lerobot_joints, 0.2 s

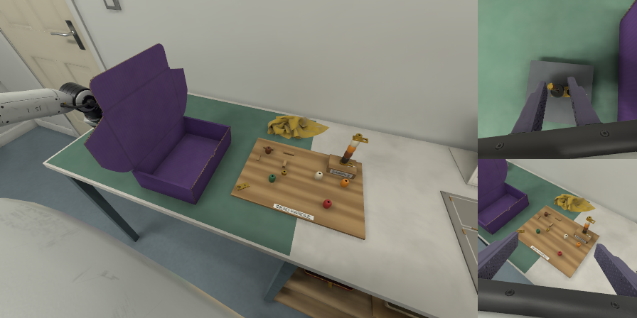R joints 72 62 -20 134 -82 89 35, 397 -168 428, 57 52 -64, 61 -78 -9, 128. L joints 63 86 -83 80 -96 45 18, 473 640 63, 42 15 -89, 34 -94 0, 35. Torso joints 387. Base. Head 27 47. Camera 141 36 555, 61 31 -73, 45 -89 0
{"right_j1.pos": 71.6, "right_j2.pos": 61.6, "right_j3.pos": -20.3, "right_j4.pos": 133.8, "right_j5.pos": -82.2, "right_j6.pos": 89.3, "right_j7.pos": 34.5, "right_grip.pos": 100, "left_j1.pos": 63.5, "left_j2.pos": 86.4, "left_j3.pos": -83.3, "left_j4.pos": 80.2, "left_j5.pos": -96.4, "left_j6.pos": 44.6, "left_j7.pos": 17.7, "left_grip.pos": 27, "t1.pos": 386.6, "forward.pos": 0.0, "left.pos": 0.0, "turn_left.pos": 0.0, "pan.pos": 26.9, "tilt.pos": 47.0}

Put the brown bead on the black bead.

{"right_j1.pos": 71.6, "right_j2.pos": 61.6, "right_j3.pos": -20.3, "right_j4.pos": 133.8, "right_j5.pos": -82.2, "right_j6.pos": 89.3, "right_j7.pos": 34.5, "right_grip.pos": 100, "left_j1.pos": 64.9, "left_j2.pos": 87.8, "left_j3.pos": -81.6, "left_j4.pos": 81.9, "left_j5.pos": -96.6, "left_j6.pos": 47.6, "left_j7.pos": 17.6, "left_grip.pos": 27, "t1.pos": 386.6, "forward.pos": 0.0, "left.pos": 0.0, "turn_left.pos": 0.0, "pan.pos": 26.8, "tilt.pos": 47.0}
